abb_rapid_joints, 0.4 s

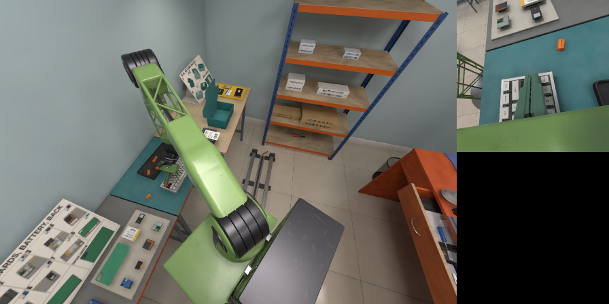R joints 16 70 119 58 46 -10, 602 2 41, -30 72 -63, 92 39 0, 0. Torso joints 877. Base. Camera -12 137 992, 40 -48 -78, -77 -64 0
MoveAbsJ [15.5,69.6,119.2,58.0,45.8,-9.8], vmax, fine, tool0;
g_MoveTo 0.0;
Set_torso [877.3];
Set_base [0.0,0.0,0.0];

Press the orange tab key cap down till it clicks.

MoveAbsJ [15.2,70.5,118.7,58.1,45.6,-10.3], vmax, fine, tool0;
Set_base [0.0,0.1,0.0];
